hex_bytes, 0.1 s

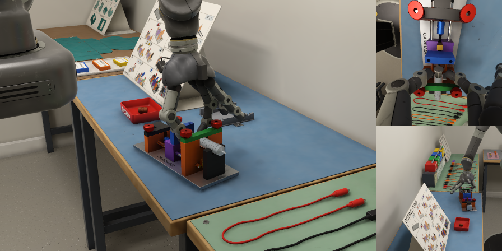R 3 399 942, 8 99 -10, 80 0 60, 30, tips 0 -28 176, 30 124 158, 0 25 178, -30 121 160. Camera 494, -1 38 92, 100 2 0

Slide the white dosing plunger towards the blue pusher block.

800800800800800800CCA8008008008008008008008008008008127EE
